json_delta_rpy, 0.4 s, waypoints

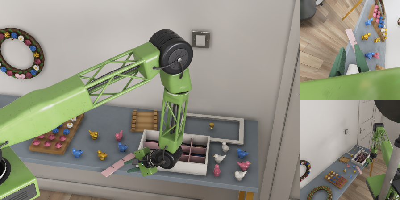R 629 26 63, -36 73 -58, 9 65 76, 26. Base. Camera -139 -1113 1339, 51 65 -56, 78 -63 -2

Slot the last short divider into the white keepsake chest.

{"arm": {"position": {"x": -25.3, "y": 21.9, "z": -3.8}, "rotation": {"roll": 27.4, "pitch": -4.3, "yaw": -9.5}}, "base": {"forward": -0.2, "left": 0.2, "turn_left": 0.0}}
